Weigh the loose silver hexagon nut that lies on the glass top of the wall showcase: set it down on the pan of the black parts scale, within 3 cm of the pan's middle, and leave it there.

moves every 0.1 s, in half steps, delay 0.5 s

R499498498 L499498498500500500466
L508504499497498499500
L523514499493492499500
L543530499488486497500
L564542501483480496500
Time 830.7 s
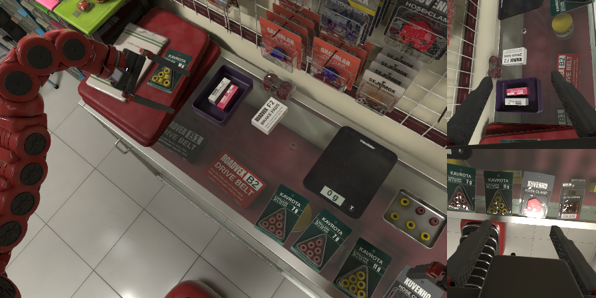C568 R571676248500600500579500438080e541613209 L453671352568573498453542422080e384640314

L580554499478474494500e559542495
L595562499475468493500e582564489
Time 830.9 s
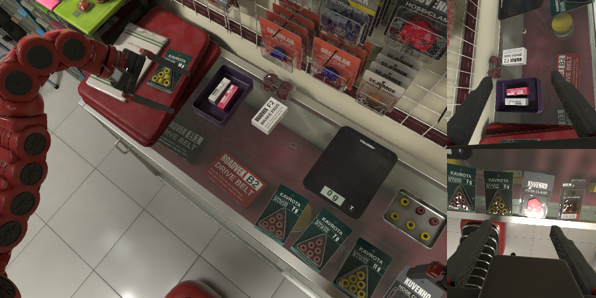C568 R571676248500600500579500438080e541613209 L454671352568573498453542422080e385640314

L602570496475464493500e605586475
L608574493475460493500e617592463
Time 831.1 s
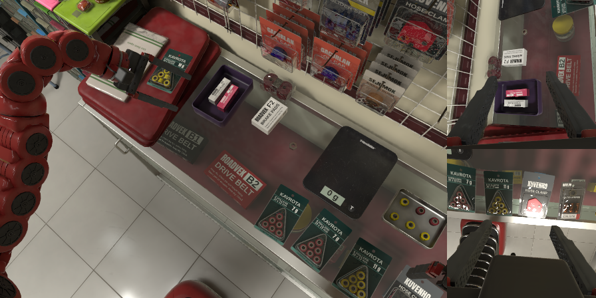C568 R571676248500600500579500438080e541613209 L457673352569573498456540420052e386641314

L606574490477458492500e629596450
L603576487477456492500e635598438
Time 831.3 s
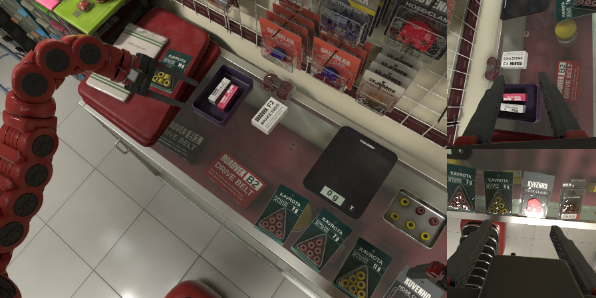C568 R571676248500600500579500438080e541613209 L463677353570572498461535415046e390643314

L598576485480456493500e634598432
L596580481480454493500e624594428
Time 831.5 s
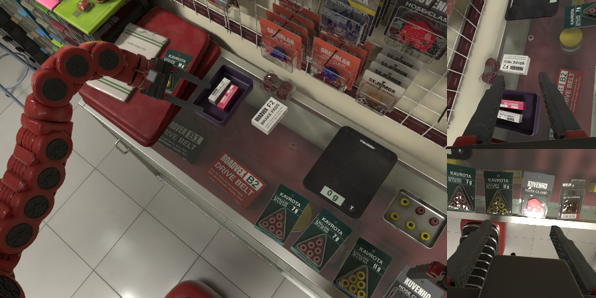C568 R571676248500600500579500438080e541613209 L471683353571570499470529409046e397650313

L594580475482454494500e612586420
L592580472484454494500
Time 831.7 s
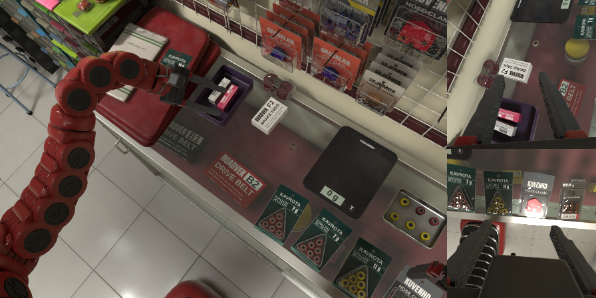C568 R571676248500600500579500438080e541613209 L480689352573569502481523405046e407657309

L588576471488454492500
L586576468490454491500
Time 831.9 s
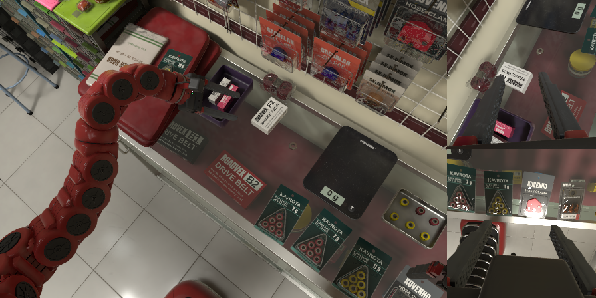C568 R571676248500600500579500438080e541613209 L488695352574567507493517402046e418665304

L578568469492454492500
L569564468494458492500
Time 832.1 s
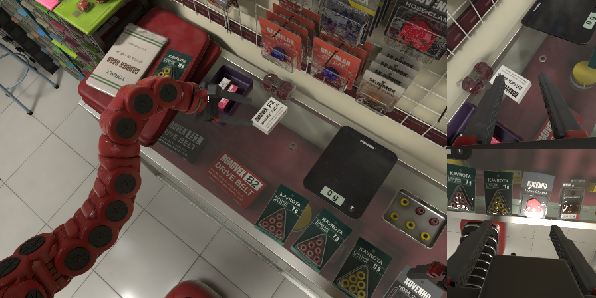C568 R571676248500600500579500438080e541613209 L496701350574567512506511401046e427672299

L555552472497466493500
L544542475499472492500
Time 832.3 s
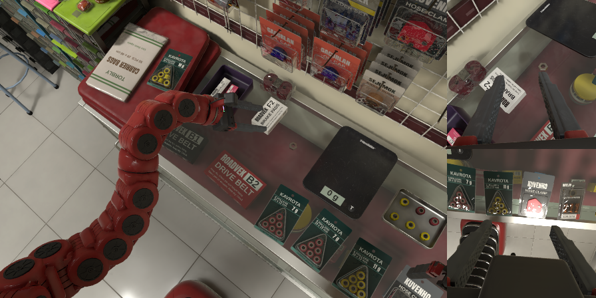C568 R571676248500600500579500438080e541613209 L503708348573566518518507402046e434677292

L529528481
L515514489501488497500
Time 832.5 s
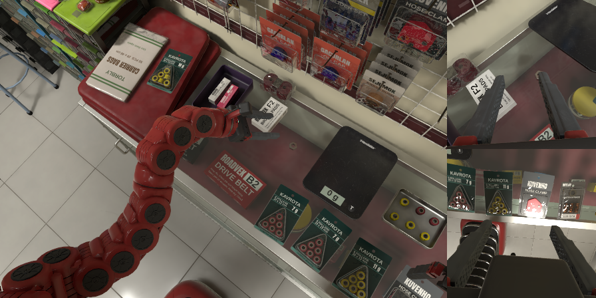C568 R571676247500600500579500438080e541613209 L510714345572565525530503405046e439681285

hold
hold
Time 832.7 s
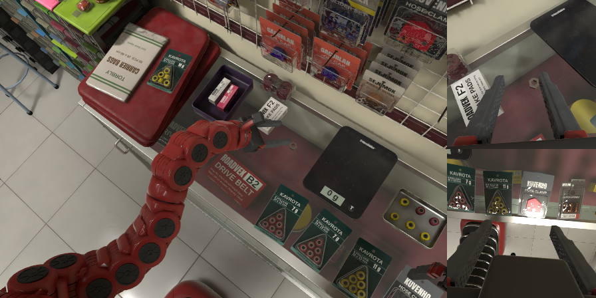C568 R571676247500600500579500438080e541613209 L515719343570564531540501408046e443684279

hold
hold
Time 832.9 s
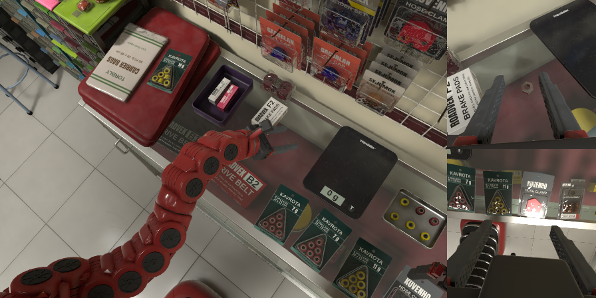C568 R571676248500600500579500438080e541613209 L519722342569563535546500411046e445686275

hold
L497496499
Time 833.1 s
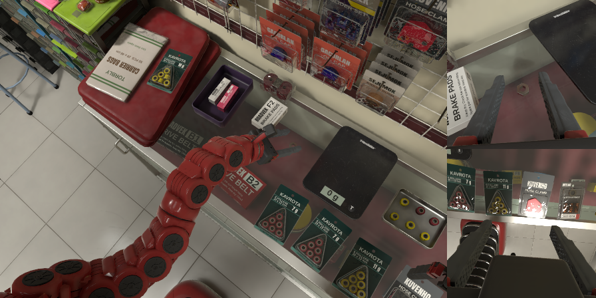C568 R571676248500600500579500438080e541613209 L519723341568563537547500412046e446687274

L495494498
hold
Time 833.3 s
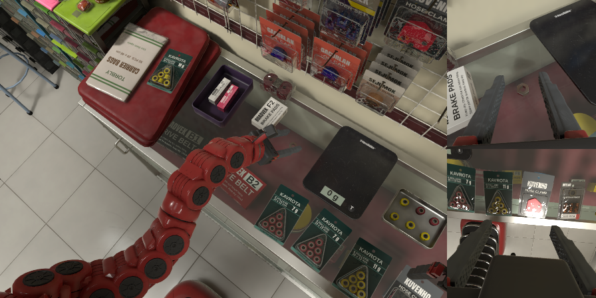C568 R571676248500600500579500438080e541613209 L519723341568563537548500412046e446687273

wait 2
L500500500
L503508503
L504520505499500498500
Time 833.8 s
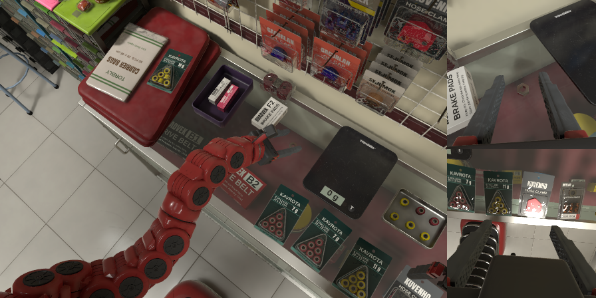C568 R571676248500600500579500438080e541613209 L519723341568563537548500412046e446687273

L505534507
L504542505
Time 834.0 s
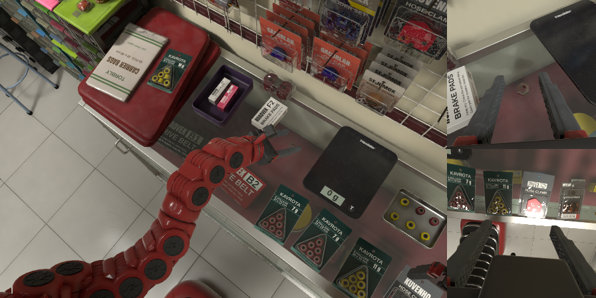C568 R571676248500600500579500438080e541613209 L519722341568563537548500412046e446687273

L502544504
L500542500
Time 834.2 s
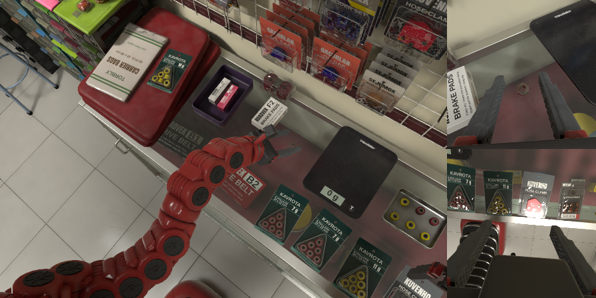C568 R571676248500600500579500438080e541613209 L519723341568563537548500412046e446687273

L496532502501500497500
L497524499
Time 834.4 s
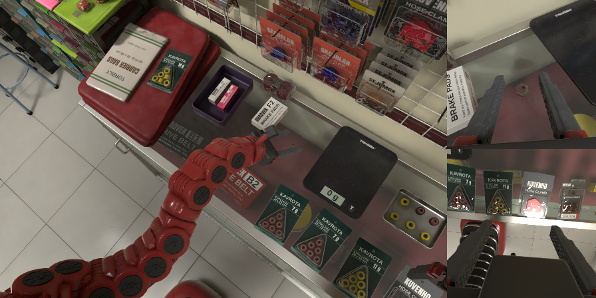C568 R571676248500600500579500438080e541613209 L520725342568563537548500412046e446688275

hold
hold
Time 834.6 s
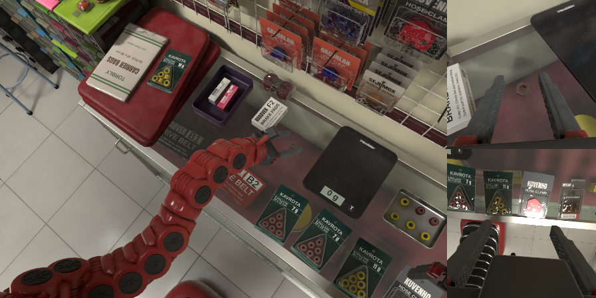C568 R571676248500600500579500438080e541613209 L521729342568563537548500412046e445689276

hold
L497498499
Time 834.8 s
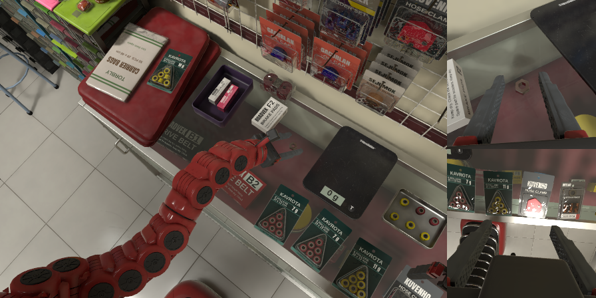C568 R571676248500600500579500438080e541613209 L521733342568563537548500412046e444691276

hold
hold
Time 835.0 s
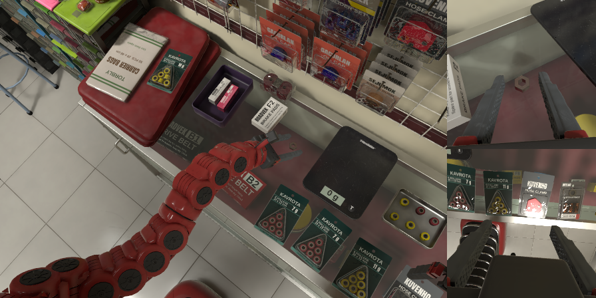C568 R571676248500600500579500438080e541613209 L521734342569562537548500412046e443692276

L497498499500500500460
L497498499500500500460
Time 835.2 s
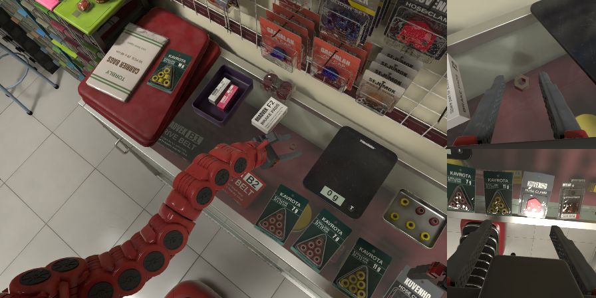C568 R571676248500600500579500438080e541613209 L521734342569562537548500412046e443692276

L497498499500500500460
L499498498500500500462
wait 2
L497492499
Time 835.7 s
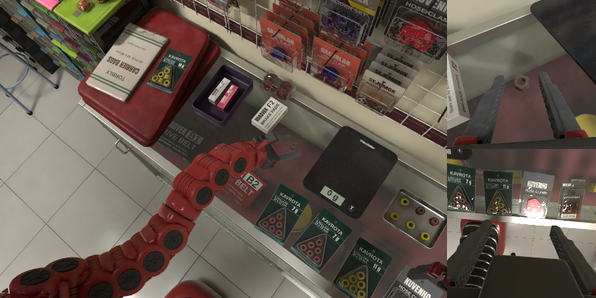C568 R571676248500600500579500438080e541613209 L521734342569562537548500412045e443692276

L497482499
L499468498
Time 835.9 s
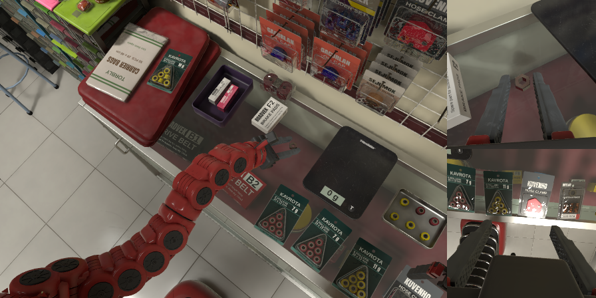C568 R571676248500600500579500438080e541613209 L521734342569562538548500412022e443692276

L504454498
L507446497
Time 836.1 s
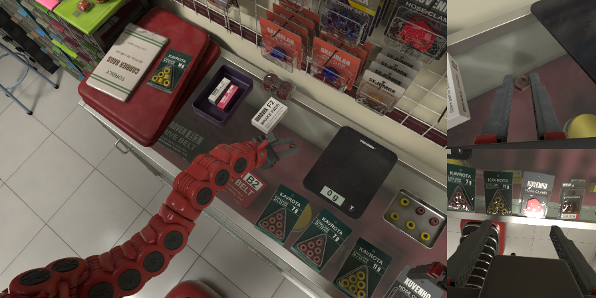C568 R571676248500600500579500438080e541613209 L521734342569562538548500412022e443692276

L513444495
L515456494
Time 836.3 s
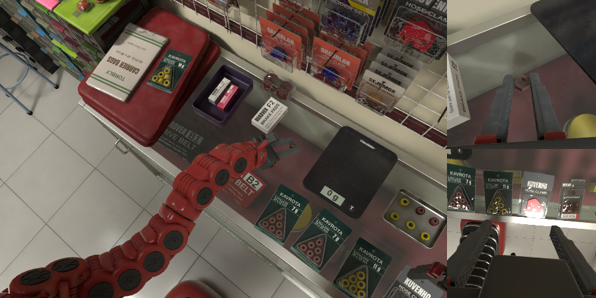C568 R571676248500600500579500438080e541613209 L521734342569562537548500412022e444692276

hold
L503488497
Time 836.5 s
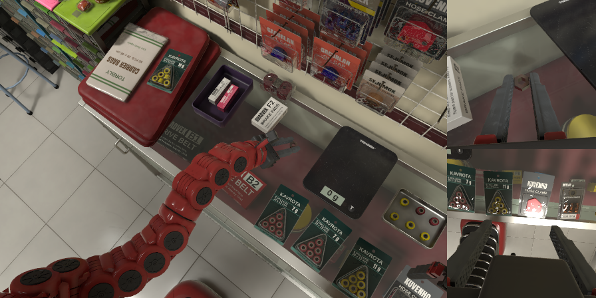C568 R571676248500600500579500438080e541613209 L521731342569562537548500412022e444691276

hold
hold
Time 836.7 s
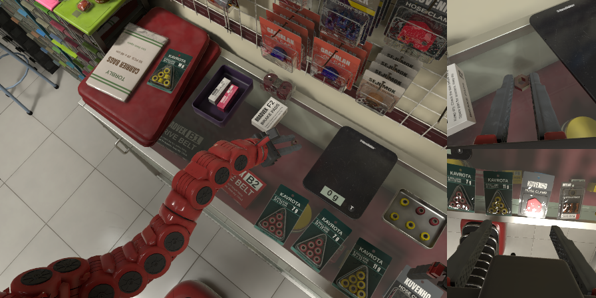C568 R571676248500600500579500438080e541613209 L522726342569562537548500412022e446688275

hold
L516496491500502500500
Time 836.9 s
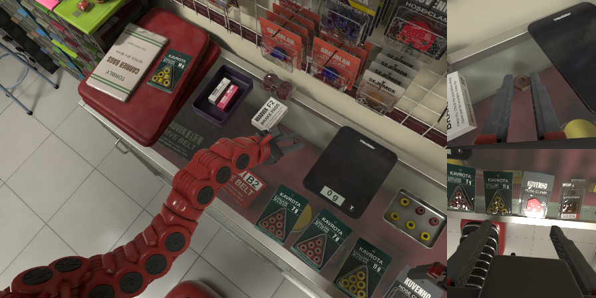C568 R571676248500600500579500438080e541613209 L524723341569562537548500412022e447687275

L535496481500504500500
L558494469500508500500
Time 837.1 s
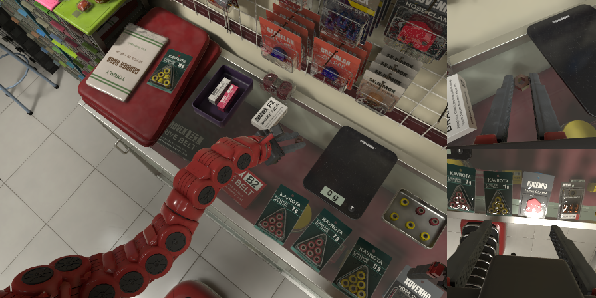C568 R571676248500600500579500438080e541613209 L524723341569562537548500412022e447687275

L575490462500510500500
L593488452502514499500
L604494443499518498500
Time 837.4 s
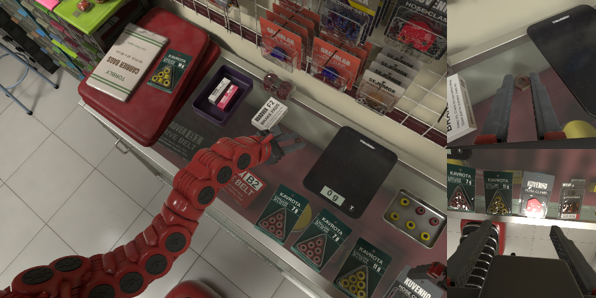C568 R571676248500600500579500438080e541613209 L524723341569562537548500412022e447686275

L606500442499518498500
L598508445499516498500e552458536
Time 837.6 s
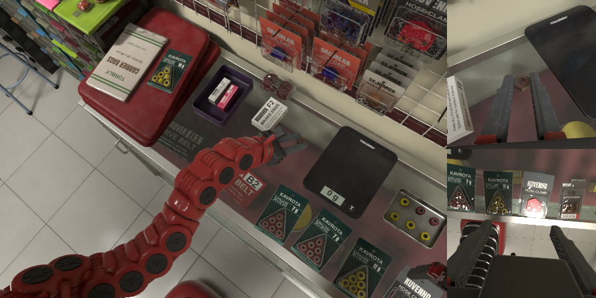C568 R571676248500600500579500438080e541613209 L527723339569563536547500412022e448685276

L579518456e556474520
L563522464499506498500e553482508
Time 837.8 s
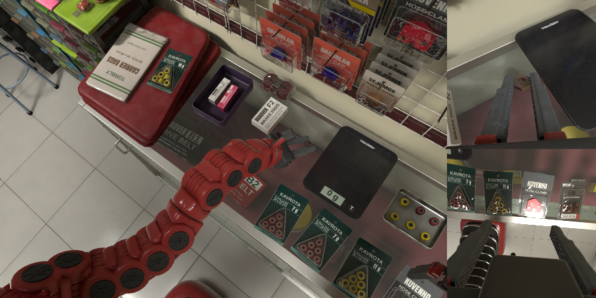C568 R571676248500600500579500438080e541613209 L534723336570563534544500410022e451683278

L541524478e541490504
L521522487e527498502
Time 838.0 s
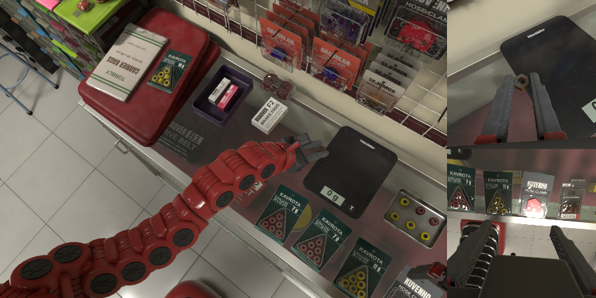C568 R571676247500600500579500438080e541613209 L543723332572563531540500408022e454679281

L507516495e515504500
L499510498e508508499
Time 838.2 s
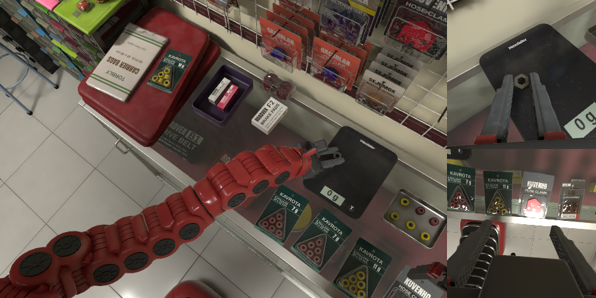C568 R571676248500600500579500438080e541613209 L551724327573563528535500406022e459677283

hold
hold
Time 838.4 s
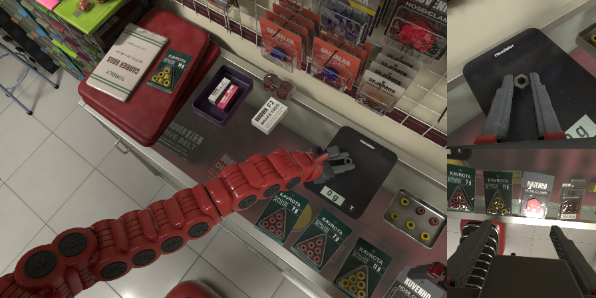C568 R571676248500600500579500438080e541614209 L557727324573562526534500406022e462676283

hold
hold
